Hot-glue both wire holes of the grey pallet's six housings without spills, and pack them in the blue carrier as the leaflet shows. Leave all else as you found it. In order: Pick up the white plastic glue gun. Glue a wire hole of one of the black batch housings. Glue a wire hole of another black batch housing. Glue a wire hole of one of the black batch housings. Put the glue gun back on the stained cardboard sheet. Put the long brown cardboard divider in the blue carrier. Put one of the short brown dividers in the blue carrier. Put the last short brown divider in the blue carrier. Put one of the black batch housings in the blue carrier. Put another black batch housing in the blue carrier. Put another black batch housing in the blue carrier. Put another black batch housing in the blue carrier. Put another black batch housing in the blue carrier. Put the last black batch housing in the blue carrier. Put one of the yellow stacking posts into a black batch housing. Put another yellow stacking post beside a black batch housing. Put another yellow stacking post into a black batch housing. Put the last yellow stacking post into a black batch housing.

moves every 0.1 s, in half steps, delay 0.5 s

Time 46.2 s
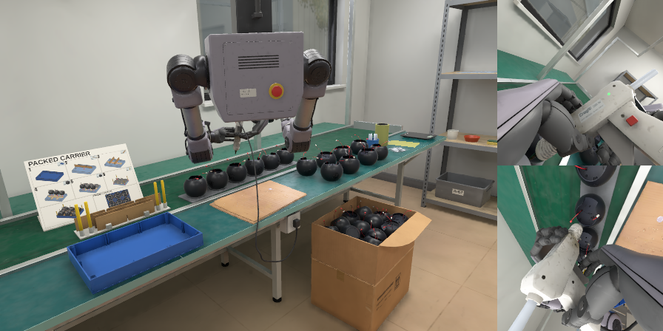C517 R487573655406480473481598495073t515502625i524590626m505591625r485591622l464587610e550581590 L484586670599512496495507400039t516483625i523429625m505430625r488434622l468436609e450581568

Lt505457485r499505499l499501500
R498512496t500501500i500498500m500496500r500496500l500498500 L498512496r499505499l499501500
R497534486t500503500i500496500m500495500r500495500l501497500 L499532486r499505498l499502499
R497548478498500500500m500495500r500495500l500498499 L499548478r499505498l499502499
R498554474i500496500m500495500r500495500 L497554476500500498500r499505498l499502499
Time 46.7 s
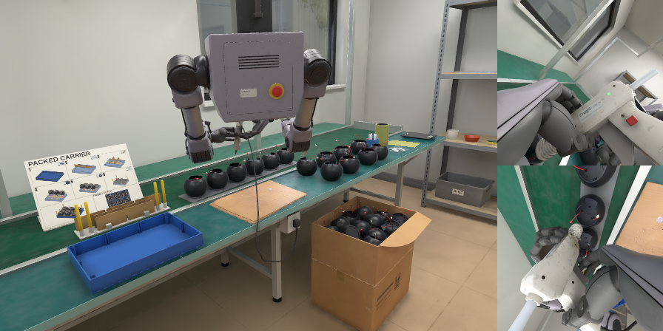C517 R488573655406481473481598495073t515502625i524590626m505591625r485591622l464587610e550581590 L484586670599512496495508400039t516483625i523429625m505430625r488434622l468436609e450581568

R501548484t500498500i500496500m500495500r500495500 L499548484r499504499l499502500
R504540494i500496500m500501500r500495500l500498499 L504542494m500511497r499504499l499501500
R510532501t500502500i500500499m500500499r500498500 L510532501r499504499l499501500
R512522501t500507500i500498500m500498500 L512520501i499523492r499504499l499502500
R510512499t501508500 L510512499i499523492r499504499l499502500
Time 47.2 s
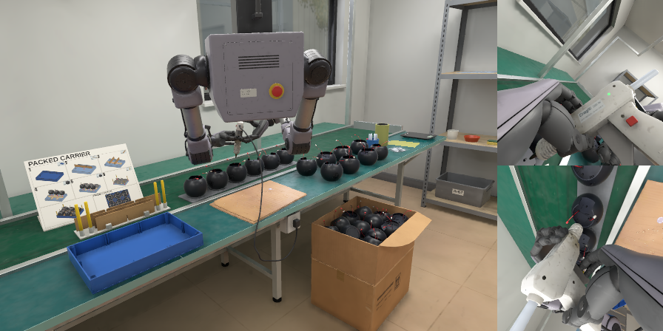C517 R487579652406481473481598494068t515504625i524587626m505586625r486586622l465582611e549583586 L484592667599511495495507400038t515483625i523429625m505430625r488434622l468436609e449583566

Ri500496500m500497500r500499500 Lr499504499l499502500
Ri500495500m500496500l500499500 Lr499504499l499502500
Lr499504499l499502500
Rt500507500r500499500 Lr499504499l499502500
Ri500496500 Lr499504499l499502500
